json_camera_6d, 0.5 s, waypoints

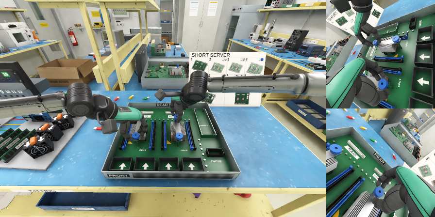R 59 34 528, 1 80 61, -20 -59 78, 29, tips 15 24 124, 25 67 125, 7 69 125, -10 43 56, -22 42 51. L -100 95 445, 1 79 62, -75 42 -52, 28, tips 17 -24 124, 24 -68 125, 6 -67 125, -10 -43 56, -22 -42 51. Base. Camera 432, 0 -79 -61
{"right": {"position": [0.059, 0.034, 0.528], "rotation": [-0.979, 0.130, -0.159, -0.205, -0.592, 0.779], "gripper": 0.029, "thumb": [0.015, 0.024, 0.124], "index": [0.025, 0.067, 0.125], "middle": [0.007, 0.069, 0.125], "ring": [-0.010, 0.043, 0.056], "little": [-0.022, 0.042, 0.051]}, "left": {"position": [-0.100, 0.095, 0.445], "rotation": [0.667, 0.455, -0.590, -0.745, 0.417, -0.520], "gripper": 0.028, "thumb": [0.017, -0.024, 0.124], "index": [0.024, -0.068, 0.125], "middle": [0.006, -0.067, 0.125], "ring": [-0.010, -0.043, 0.056], "little": [-0.022, -0.042, 0.051]}, "base": [0.000, 0.000, 0.000]}

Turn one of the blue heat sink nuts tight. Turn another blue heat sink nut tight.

{"right": {"position": [0.056, 0.032, 0.527], "rotation": [-0.507, 0.528, -0.681, -0.862, -0.307, 0.403], "gripper": 0.030, "thumb": [0.015, 0.024, 0.124], "index": [0.024, 0.069, 0.125], "middle": [0.007, 0.070, 0.125], "ring": [-0.010, 0.040, 0.062], "little": [-0.021, 0.039, 0.059]}, "left": {"position": [-0.101, 0.097, 0.445], "rotation": [1.000, 0.002, -0.018, -0.016, 0.611, -0.792], "gripper": 0.030, "thumb": [0.015, -0.024, 0.125], "index": [0.023, -0.070, 0.126], "middle": [0.006, -0.069, 0.125], "ring": [-0.010, -0.041, 0.061], "little": [-0.021, -0.040, 0.055]}, "base": [0.000, 0.000, 0.000]}
